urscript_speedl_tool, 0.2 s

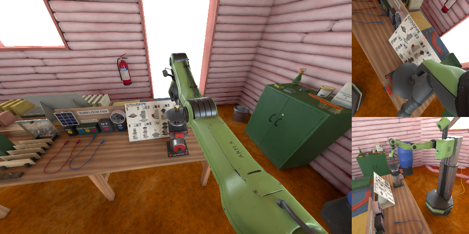R 10 327 567, 30 88 -38, -45 48 75, 38, tips 15 -13 123, 20 42 63, 5 40 64, -12 103 121. Base. Head -18 36. Camera 732, 0 59 81, 100 0 0

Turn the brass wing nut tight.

speedl(in_tool([0.029, 0.027, 0.005, 0.03, 0.67, 0.92]), a=5)
rq_move(153)
set_thumb([0.000, 0.000, 0.000])
set_index([0.000, 0.000, 0.000])
set_middle([0.000, 0.000, 0.000])
set_ring([0.000, 0.000, 0.000])
set_base([0.000, 0.000, 0.00])
set_head([0.00, 0.00])
